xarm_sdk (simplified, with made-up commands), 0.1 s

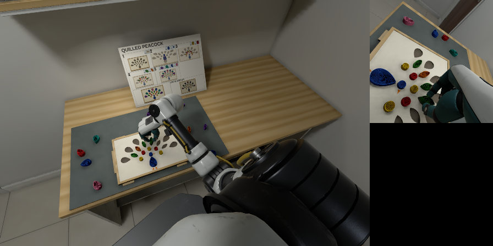R 456 -202 46, 0 0 -100, 54 84 0, 4, tips 15 32 124, 16 58 126, 7 44 69, -10 41 61, -21 40 56. Base. Head -40 52. Camera 56 -52 700, 45 -40 -80, -65 -76 1
arm.set_servo_cartesian([456.0, -202.5, 45.6, -179.8, 0.1, 147.6])
arm.set_gripper_position(35)
arm.move_thumb(15.1, 32.2, 124.3)
arm.move_index(15.7, 58.5, 125.6)
arm.move_middle(6.6, 43.6, 68.9)
arm.move_ring(-9.8, 41.1, 61.2)
arm.move_little(-20.9, 40.1, 55.6)
base.move(0.0, 0.0, 0.0)
head.move(-40.4, 52.1)

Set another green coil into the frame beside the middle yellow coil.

arm.set_servo_cartesian([456.1, -202.8, 42.7, -179.9, 0.2, 147.7])
arm.set_gripper_position(0)
arm.move_thumb(15.4, 37.2, 123.2)
arm.move_index(16.2, 53.8, 124.3)
arm.move_middle(6.6, 43.6, 68.8)
arm.move_ring(-9.9, 41.3, 61.5)
arm.move_little(-20.4, 40.1, 55.6)
base.move(-0.1, -0.2, 0.0)
